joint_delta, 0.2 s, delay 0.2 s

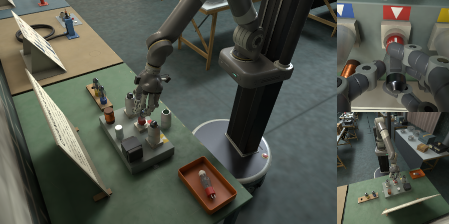R joints -9 27 8 102 -19 37 -87, 670 169 157, 33 7 -94, -19 98 1, 28, tips 0 -22 176, 30 1 177, 0 29 179, -30 -4 173. Torso joints 737. Base. Camera 875 965 880, -28 -68 -67, -93 37 1

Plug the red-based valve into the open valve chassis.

R497516497503500479511485t500521492i500500500m500469488r500498499 B500500500
